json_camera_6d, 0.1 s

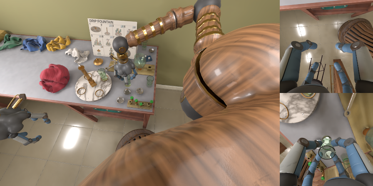R -99 -110 777, -1 47 88, 99 -11 6, 47, tips 0 -31 179, 34 0 178, 0 35 179, -33 1 179. L -535 178 533, 0 47 88, 83 -49 26, 90, tips 0 55 179, 55 0 179, 0 -55 179, -55 0 179. Base. Camera 1605, 0 -47 -88
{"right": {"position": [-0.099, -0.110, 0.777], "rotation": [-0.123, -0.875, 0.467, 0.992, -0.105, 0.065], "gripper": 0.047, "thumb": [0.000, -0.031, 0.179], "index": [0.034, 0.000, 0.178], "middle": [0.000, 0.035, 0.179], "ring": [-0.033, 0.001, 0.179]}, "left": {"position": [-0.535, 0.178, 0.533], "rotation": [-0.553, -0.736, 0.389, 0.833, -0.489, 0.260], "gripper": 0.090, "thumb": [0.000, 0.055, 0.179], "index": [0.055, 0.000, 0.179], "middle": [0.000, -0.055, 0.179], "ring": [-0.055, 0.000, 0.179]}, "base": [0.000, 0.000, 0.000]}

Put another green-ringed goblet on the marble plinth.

{"right": {"position": [-0.145, -0.089, 0.757], "rotation": [-0.124, -0.875, 0.469, 0.992, -0.106, 0.064], "gripper": 0.032, "thumb": [0.000, -0.017, 0.172], "index": [0.014, 0.000, 0.170], "middle": [0.000, 0.015, 0.170], "ring": [-0.011, 0.000, 0.169]}, "left": {"position": [-0.536, 0.178, 0.534], "rotation": [-0.553, -0.736, 0.390, 0.833, -0.489, 0.259], "gripper": 0.090, "thumb": [0.000, 0.055, 0.179], "index": [0.054, 0.000, 0.179], "middle": [0.000, -0.054, 0.179], "ring": [-0.054, 0.000, 0.179]}, "base": [0.000, 0.000, 0.000]}
